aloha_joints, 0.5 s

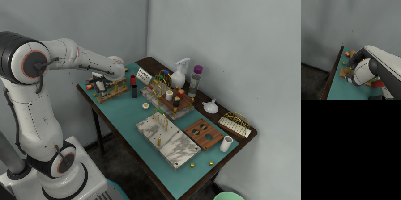R joints -22 -1 130 46 49 -111, 414 300 79, -2 10 -99, 22 97 9, 28, tips 21 42 177, 34 90 178, 9 91 178, -14 57 94, -30 55 85. Torso joints 362. Base. Camera 44 -465 808, 51 52 -69, 75 -66 5
[-0.381, -0.011, 2.273, 0.811, 0.851, -1.935, 0.20, 0.021, 0.042, 0.177, 0.034, 0.090, 0.178, 0.009, 0.091, 0.178, -0.014, 0.057, 0.094, -0.030, 0.055, 0.085, 0.362, 0.000, 0.000, 0.000]

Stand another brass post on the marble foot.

[-0.383, -0.011, 2.275, 0.815, 0.847, -1.935, 0.07, 0.022, 0.049, 0.177, 0.034, 0.080, 0.178, 0.009, 0.081, 0.178, -0.014, 0.057, 0.094, -0.030, 0.055, 0.085, 0.362, 0.000, 0.000, 0.000]
